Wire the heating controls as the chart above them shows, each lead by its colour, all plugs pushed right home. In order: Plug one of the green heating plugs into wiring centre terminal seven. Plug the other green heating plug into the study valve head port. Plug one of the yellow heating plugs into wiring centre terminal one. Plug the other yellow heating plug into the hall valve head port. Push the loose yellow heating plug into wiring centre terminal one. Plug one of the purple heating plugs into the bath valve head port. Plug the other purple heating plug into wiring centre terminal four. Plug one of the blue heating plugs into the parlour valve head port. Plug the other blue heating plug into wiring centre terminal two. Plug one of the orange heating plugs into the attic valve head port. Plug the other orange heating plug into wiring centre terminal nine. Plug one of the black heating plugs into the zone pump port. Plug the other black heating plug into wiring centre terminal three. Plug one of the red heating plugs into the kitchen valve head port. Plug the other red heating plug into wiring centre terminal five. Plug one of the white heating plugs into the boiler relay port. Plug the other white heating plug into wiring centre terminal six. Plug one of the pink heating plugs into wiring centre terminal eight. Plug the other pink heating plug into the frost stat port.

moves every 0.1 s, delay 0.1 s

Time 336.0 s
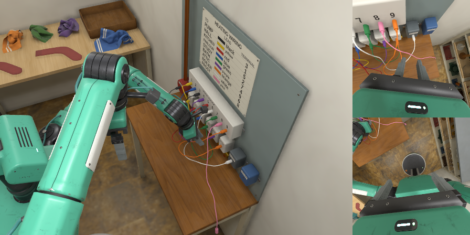C548 R466647362499600500516500401110e444623277 L526750435547588498497500400030e434699498

L501513462501518508500
L501513462501518508500
L501513462502518508500
L501513462503518508500
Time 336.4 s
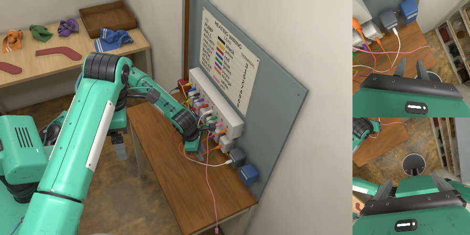C548 R466647362499600500516500401110e444623277 L527756419534593489471500404030e446699490

L501513463503518508500e531501475
L501513463504518507500e531499472
L501513463504518507500
L501514462505518507500
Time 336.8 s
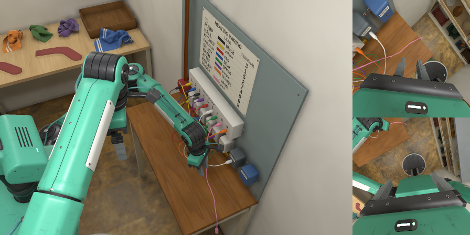C548 R466647362499600500516500401110e444623277 L528762404520597487447500415030e458699479

L502514464505517507500
L503516466506517506500
L504518469507517506500
L504522472508517507500e526507460
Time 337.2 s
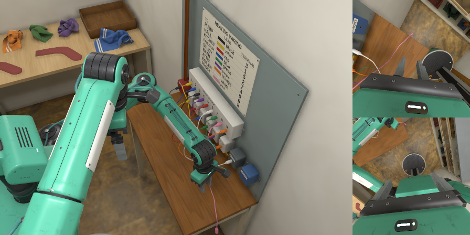C548 R466647362499600500516500401110e444623277 L529768391509599491430500429030e467701469

L505524474508516507500e525508457
L507526477509516506500
L507529479510516505500
L508530481511515505500
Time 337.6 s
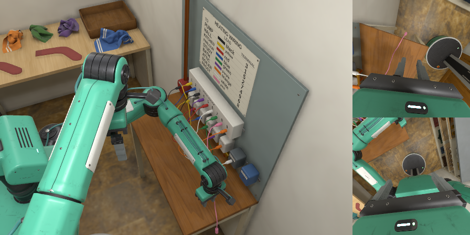C548 R466647361499600500516500401110e444623277 L532778380498600502415499448030e478705452

L508531482512515505500
L509531482512515504500
L508531482512515503500e510517451
L508531482512516502500e508517448
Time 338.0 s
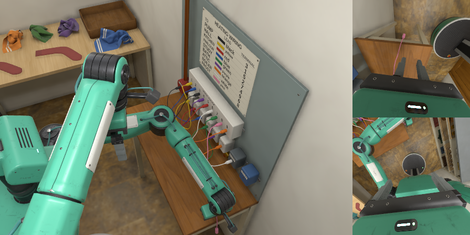C548 R466647361499600500516500401110e444623277 L536791373493598519405499468030e484712432

L509531482512516502500
L509531483512515501500
L508532485512515500500
L508535492512516499500
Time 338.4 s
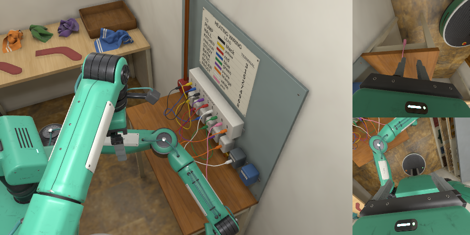C548 R466647361499600500516501401110e444623277 L540805365495593537401499490030e487721411

L508537501512516499500
L508539510511515498500e492538481
L507539516510514498500e491541491
L505537519509512498500e490536497
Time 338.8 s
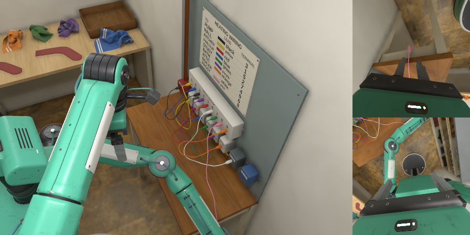C548 R466647361499600501516501401110e444623277 L544823365507584554401499514030e483738397

L504531518507510497500e492530499
L502519512504507498500e495520501
L500506505502503499500
L500499501
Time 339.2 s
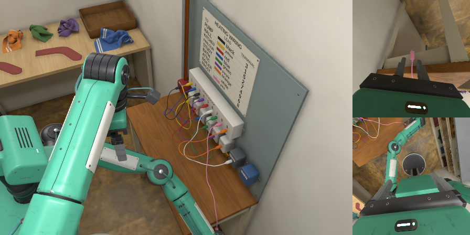C548 R466647361499600500516501401110e444623277 L546834371516579560404499527030e481746398

hold
hold
hold
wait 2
L498499502
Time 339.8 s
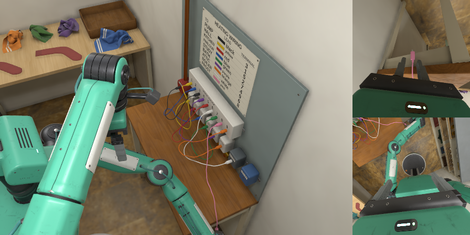C548 R466647361499600500516501401110e444623277 L546834371516578560404500527030e481746397

hold
L499499502
hold
hold
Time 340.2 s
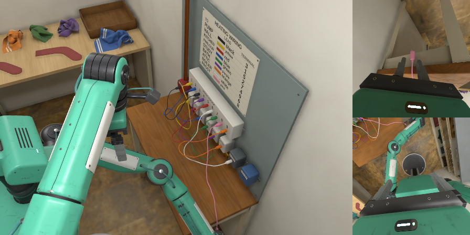C548 R466647361499600500516501401110e444623277 L546834371516578560404500527030e481746398

L499504505499500500497
L500509511497500500500
L501512514497500500500
L501511514497500501500
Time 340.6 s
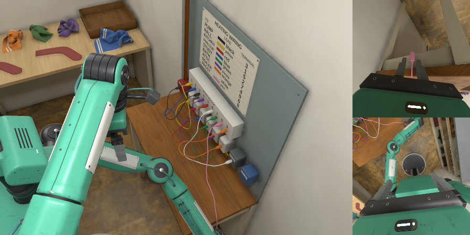C548 R466647361499600501516501401110e444623277 L546837375516580558404500526027e481747401

L500511512497500501500
L501510512497500501500
L500506507
hold
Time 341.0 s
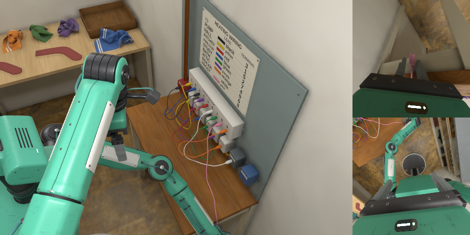C548 R466647361499600500516501401110e444623277 L547842379515582555404500527027e481749405

hold
L499499501
L499499501500500499473
hold
L499499500500500500500
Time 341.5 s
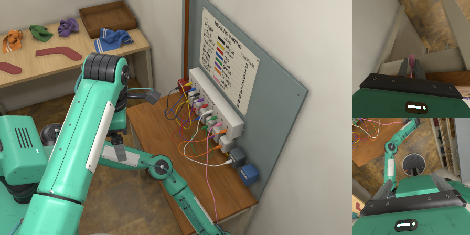C548 R466647361499600500516501401110e444623277 L547842379516582555404500527014e481749405

hold
hold
hold
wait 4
L498485496500498500500
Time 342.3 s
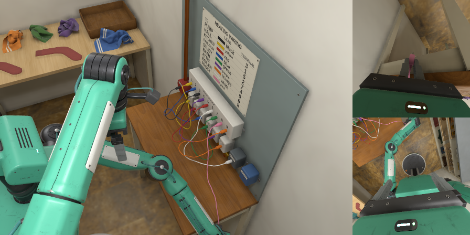C548 R466647361499600500516501401110e444623277 L547842379515582555404500527014e481749405

L497471492500495500500
L497462490500492500500
L495463492498490500500e507480500
L495468496494487501500
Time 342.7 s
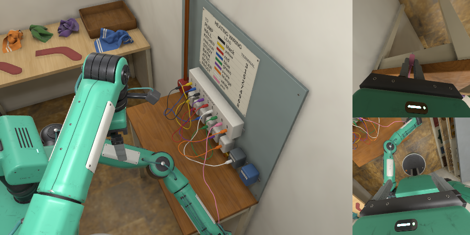C548 R466647361499600500516501401110e444623277 L546830376511582556402500519014e483742406

L495475502491485501500
L494480505490484501500
L495481506490484500500
L494482504490484500500
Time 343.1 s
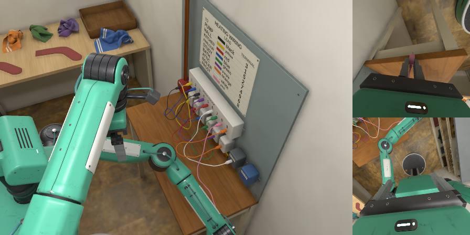C548 R466647361499600501516501401110e444623277 L544820376499589546400500498014e484737414

L494481504490483499500
L494481504490483498500
L494481505490484498500
L494482505490484497500
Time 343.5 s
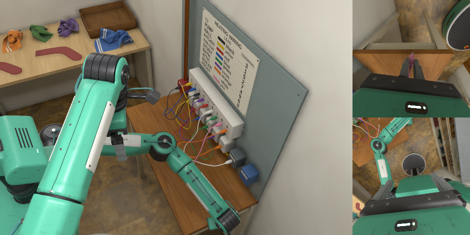C548 R466647361499600501516501401110e444623277 L543814377492594533403500476014e484735423

L495482504490484497500e495493528
L495483505490484496500e496492527
L496484506491484495500e494495528
L496487507491484495500
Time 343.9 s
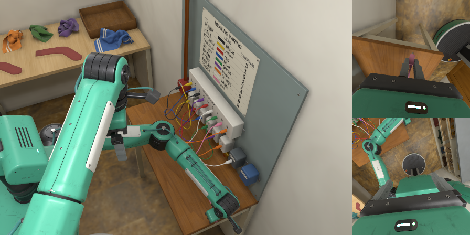C548 R466647361499600500516501401110e444623277 L541806380492598516412500452014e482731438

L497489508491484495500
L497491509492484494500
L498491509492484493500
L498491509492484493500
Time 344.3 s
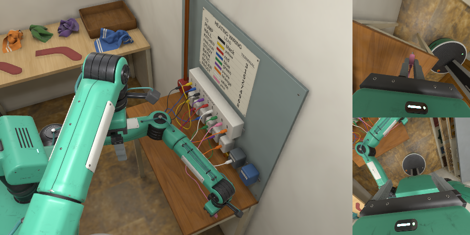C548 R466647361499600500516501401110e444623277 L540801383498600502426500433014e477732450

L498491509493484493500
L498491509494484492500
L498491509494484492500e488499522
L498492509494484491500e488498521
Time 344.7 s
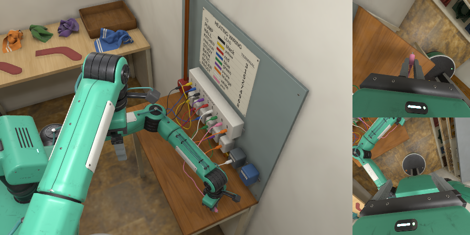C548 R466647362499600500516501401110e444623277 L539798387510599493443500418014e472732461

L498491508495484491500
L498491508496484491500
L499491508496484490500
L500492509497484490500
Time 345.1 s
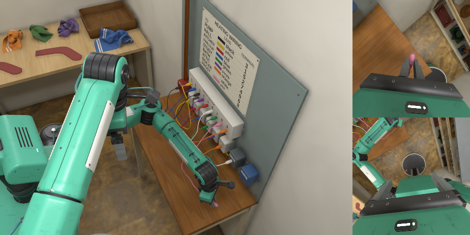C548 R466647362499600500516501401110e444623277 L539795390522597490461499408014e468731467

L501493509497484490500
L504494509498483491500
L506495510499483491500
L509496511500483491500
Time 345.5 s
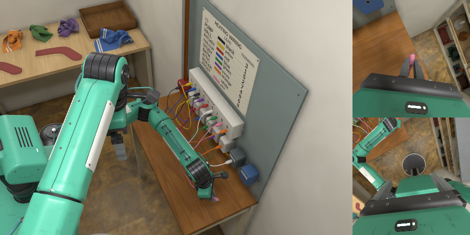C548 R466647362499600500516500401110e444623277 L540792394538592493484499401014e464733472

L511497511500483492500e501503498
L512497511501483492500e503501496
L512497511501483492500e504503494
L511497511502482491500e505504492
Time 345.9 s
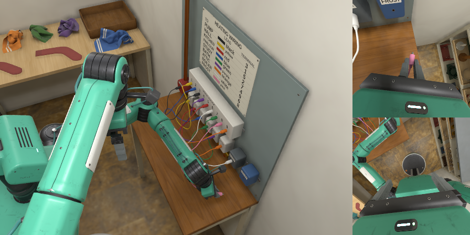C548 R466647362499600500516500401110e444623277 L545791400550586505512499401014e464734472

L512498512502483492500
L520498514502485493500
L528499517502487495500
L531499517502491496500
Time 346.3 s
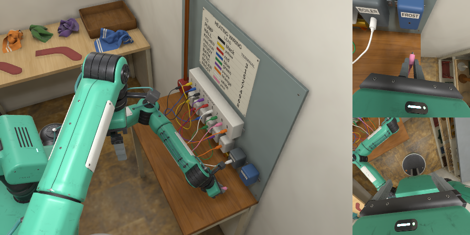C548 R466647362499600500516500401110e444623277 L553791406556581520535499406014e467736467

L529500515501495498500e508498489
L518499509501498499500
hold
hold
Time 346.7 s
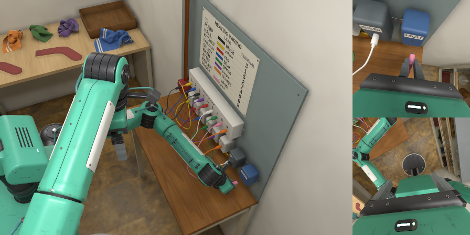C548 R466647362499600500516500401110e444623277 L563791411556579525541500409014e469735464

hold
hold
hold
hold
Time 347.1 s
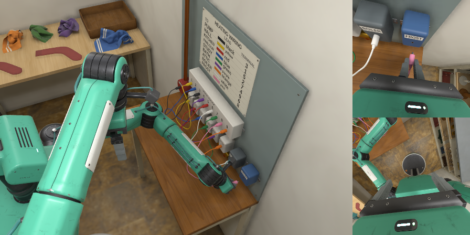C548 R466647362499600500516500401110e444623277 L563791411556579525541500409014e469735464

hold
L499499498
hold
L499499498
hold
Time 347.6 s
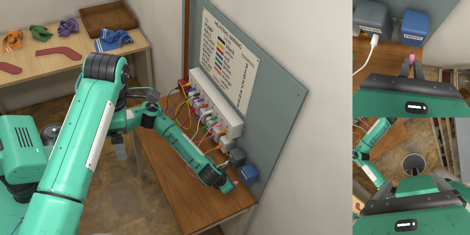C548 R466647362499600500516500401110e444623277 L563791411556579525541500409014e469735464

hold
hold
L505497505501499498500
L511497510501499496500
L512497510501500496500
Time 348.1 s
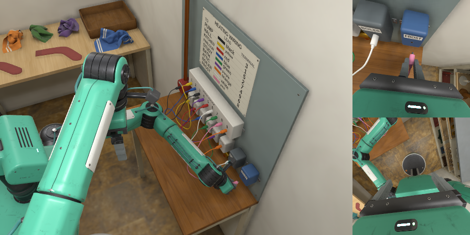C548 R466647362499600500516500401110e444623277 L563791411556578526542500409014e469735464

L510498508
L509498505
L509499504
L509499504
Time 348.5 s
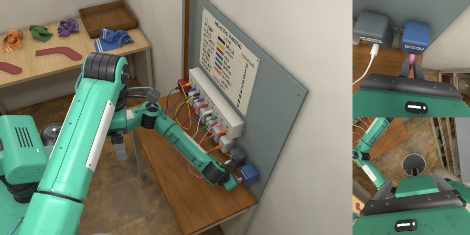C548 R466647362499600500516500401110e444623277 L569790415559576526542499409014e470735463

L510500504501500499500
L509501504502500496500
L507502503502500494500
hold
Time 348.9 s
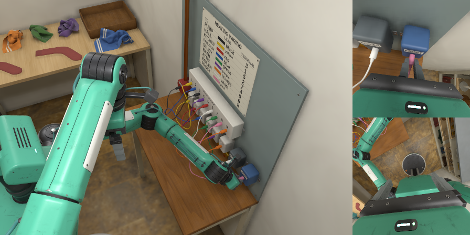C548 R466647361499600500516501401110e444623277 L570791416561574528542500409013e470736463

L504501502501501498500
hold
hold
L501500500499500501500
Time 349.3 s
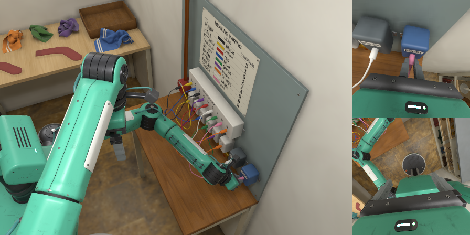C548 R466647361499600500516500401110e444623277 L570791416562573528542499409013e470736463

L498499499498500503500
L497499499
hold
L498499499500500501500
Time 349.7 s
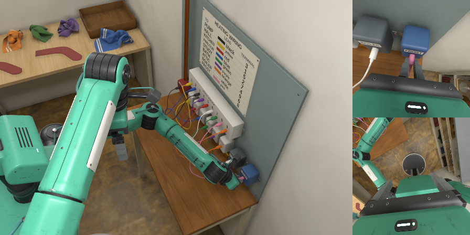C548 R467647362499600500516500401110e444623277 L570791416560575527542499409013e470736463

hold
hold
hold
L499499499
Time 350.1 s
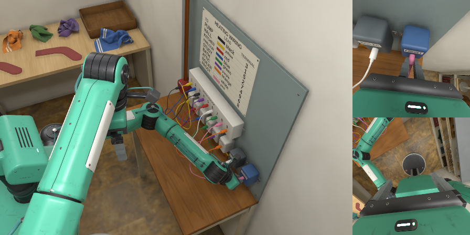C548 R466647362499600500516500401110e444623277 L570790416560575527542499409013e470736463

L500499500500500500517
Le502497498
hold
hold
hold
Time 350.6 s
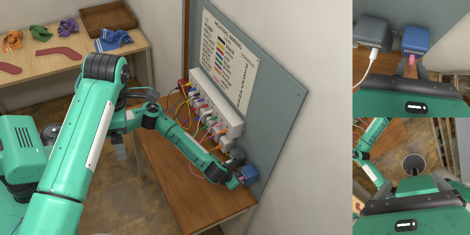C548 R466647362499600500516501401110e444623277 L571790416560575527542499409030e470735463

hold
L487489495
L476477489
L468466485
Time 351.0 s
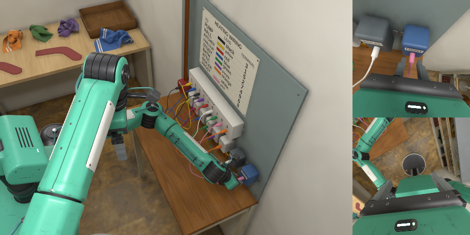C548 R466647362499600500516501401110e444623277 L568788415560575527542499409030e470734464

L467462484e498483508
L469463485
L472467487500499501540
L471473488499499503540
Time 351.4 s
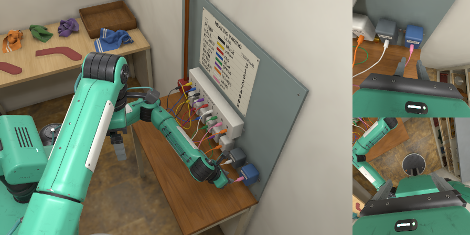C548 R466647361499600500516501401110e444623277 L554772408560575527542499409034e468727469

L467474486498500504540e498488505
L462473483498500505540e499486504
L458470481497500506536e501487500
L456469481497500507500e501488500
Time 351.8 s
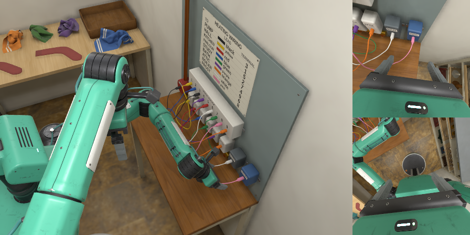C548 R466647362499600500516500401110e444623277 L539761402555580524542499409110e467722471

L456469481497500507500e502485499
L456470481497500507500e503482497
L457470481498500507500e503471496
L462472483498500506500e501458496
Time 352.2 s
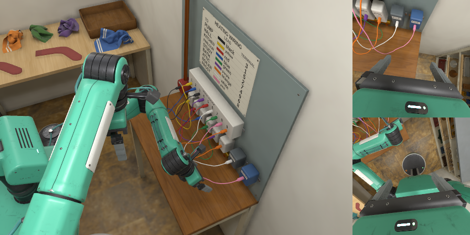C548 R466647362499600500516501401110e444623277 L521749394547586521542499409110e468714470

L467477486498500505500e499464498
L480486491e500482497
L492495496
L498499499500500501500
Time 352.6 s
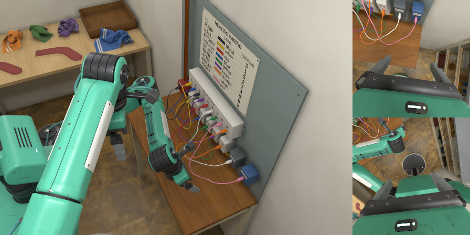C548 R466647361499600500516501401110e444623277 L512743390544588519542499409110e468704469

hold
hold
hold
hold
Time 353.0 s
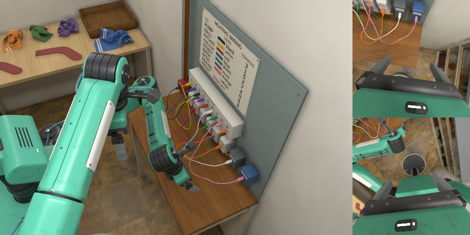C548 R466647362499600500516500401110e444623277 L512743390543588519542499409110e468704469

hold
hold
hold
hold
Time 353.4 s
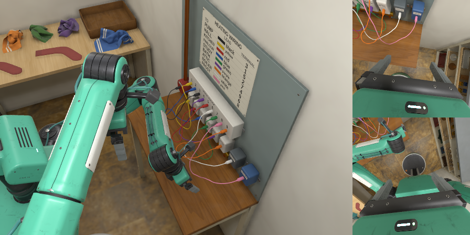C548 R466647362499600500516500401110e444623277 L512743390543588519542499409110e468704469

hold
hold
hold
hold
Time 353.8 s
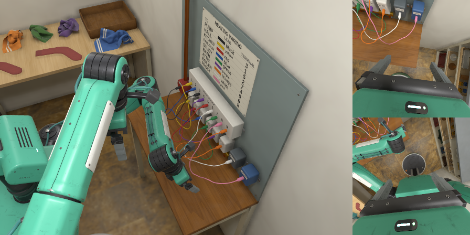C548 R466647362499600500516500401110e444623277 L512743390543588519542499409110e468704469

done
